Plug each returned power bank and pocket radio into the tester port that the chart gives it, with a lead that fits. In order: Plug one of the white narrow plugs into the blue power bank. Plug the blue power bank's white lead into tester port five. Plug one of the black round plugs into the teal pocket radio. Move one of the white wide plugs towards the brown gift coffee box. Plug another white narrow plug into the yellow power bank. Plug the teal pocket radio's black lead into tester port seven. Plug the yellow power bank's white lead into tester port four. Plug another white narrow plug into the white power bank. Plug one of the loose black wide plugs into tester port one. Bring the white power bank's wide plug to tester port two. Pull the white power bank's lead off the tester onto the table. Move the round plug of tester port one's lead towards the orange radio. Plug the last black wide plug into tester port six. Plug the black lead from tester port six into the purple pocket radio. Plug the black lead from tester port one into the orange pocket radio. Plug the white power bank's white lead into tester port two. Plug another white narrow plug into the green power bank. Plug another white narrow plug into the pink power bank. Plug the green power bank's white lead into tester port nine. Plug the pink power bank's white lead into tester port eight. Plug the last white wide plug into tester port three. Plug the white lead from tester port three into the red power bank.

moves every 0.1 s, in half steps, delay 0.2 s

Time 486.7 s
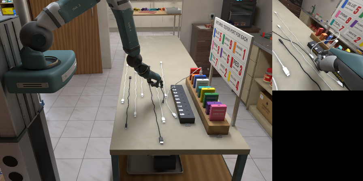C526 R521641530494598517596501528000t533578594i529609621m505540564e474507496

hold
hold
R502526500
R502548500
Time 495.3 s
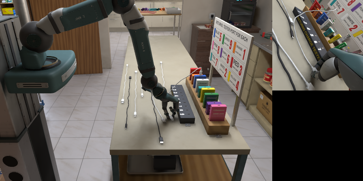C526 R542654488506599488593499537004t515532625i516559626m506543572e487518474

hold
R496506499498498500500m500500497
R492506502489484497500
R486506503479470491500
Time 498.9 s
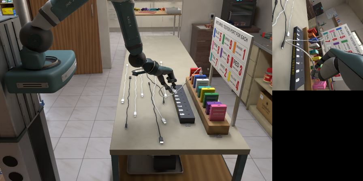C526 R544614494541589482576478561003t517533625i516559626m507545563e470490475

R555460563543526514500
R562492573541524515500t501517494
R556524568538522513500
R545548555533520510500
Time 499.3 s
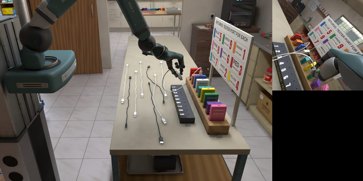C526 R554604508529596504589472536003t516533625i516559626m507545563e468489477

R532562537529518509500
R521566526525516508500
R515566517520514507500
R511566512518514506500
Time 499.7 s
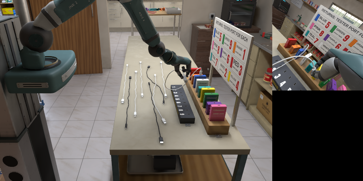C526 R562616518523595521595474516003t516533624i516559626m507545563e477501482

R509564510517512504500
R509562510516512504500
R508560508516512506500
R508554506514512505500
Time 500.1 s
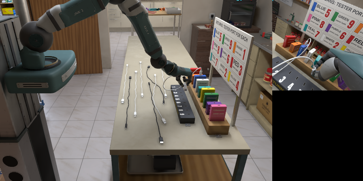C526 R564630521521593531597477504003t516533624i516559626m507545563e483513484

R505532503509506502500
hold
hold
hold
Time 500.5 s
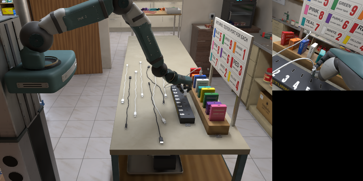C526 R565637522520591536598479497003t516533624i516559626m507545563e485520485

R489508507498498500500t502519494
R481516513496494501500i503481493
R486518512
R497514505
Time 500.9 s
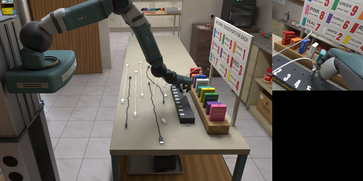C526 R563639523519592535598479500003t516533625i516559626m507545563e485521486

R500508500
R500504500
R500504500
hold
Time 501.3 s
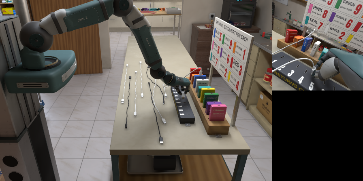C526 R563641524519592535598480500003t516533625i516559626m507545563e485522487

hold
R500500500
R500498500
R498498499
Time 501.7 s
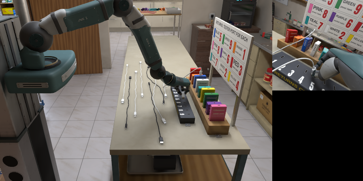C526 R563641524519592535598480500003t516533625i516559626m507545563e485523487

R496498499
hold
R500502500
R500504500
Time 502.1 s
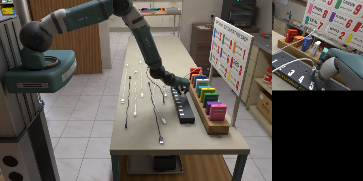C526 R562641524519592535598480500003t515533625i516559626m507545563e485522487

R500504500
R500504500
hold
hold
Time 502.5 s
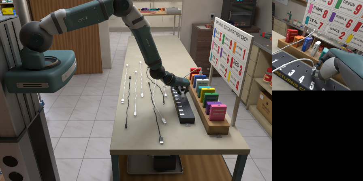C526 R562641524519592535598479500003t515534625i516559626m507545563e485523487

Rt502516495i503484495
Rt501513496i502487496m500501499
R499502494t501511496i502488496
R500500490498500500500t501510497i501489497
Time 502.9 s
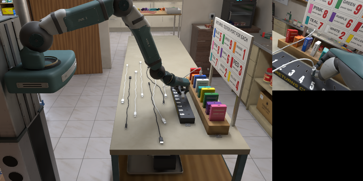C526 R562641524519592535598479500003t515534625i516559627m507545563e485523487

R499500488t501509497i501490497
R499500488498500500500i501491497m500499501
R501498489498500500500t500508498
R500500490i501492498m500499502
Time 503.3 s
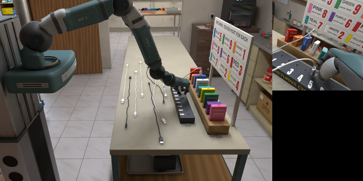C526 R562641522519592534598479501004t516533624i515559626m507545562e485522486

R500500492498500500500
hold
Rm500500501
hold
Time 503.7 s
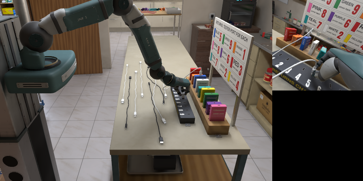C526 R562641521519592533598480501004t516533625i515559627m507544564e485521485

hold
R499502496t500507498m500500501
R500502494
R501502496
hold
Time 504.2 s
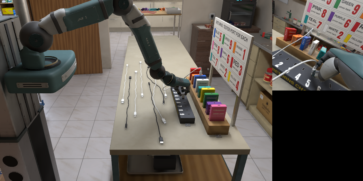C526 R562641520519593533598480501004t516533625i515559627m507544565e485521485

hold
hold
Rt501515495i503485495m500500501
R500502500500500502500t502525490i505475489
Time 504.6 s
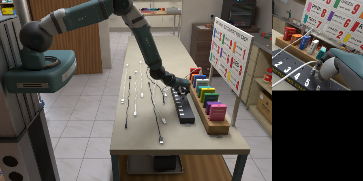C526 R562641520519593533598480501004t516533625i515559627m507544566e485521485

R502502500500502508500t503532486i506468484m500500499
R504502499499502513500m500500498
R502504500498500509500t503532485m500500497
R500506500497498503500m500501498
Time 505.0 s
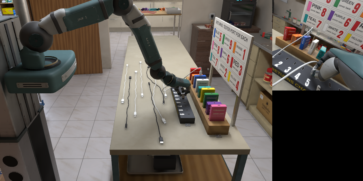C526 R562641520516593532599483500002t516534624i516558626m507544566e485521485

R500510500t503531486i506468484
R500512500498498500500
hold
hold
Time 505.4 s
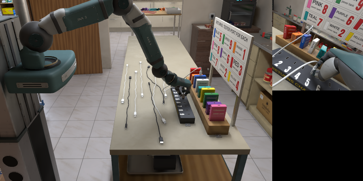C526 R562642520514594531599485501002t516535624i516559626m507545563e485521485

R498508499
hold
hold
R500512502496500507500t503533484i507466482m500500499
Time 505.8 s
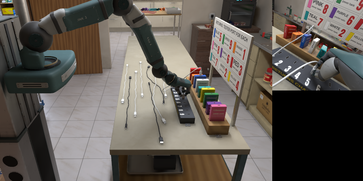C526 R562642520514594531599485501002t516535624i516559626m507545563e485521485

R503516503495498512500t503535483i507464481
R500518502494498510500i507464480
R498520500
hold
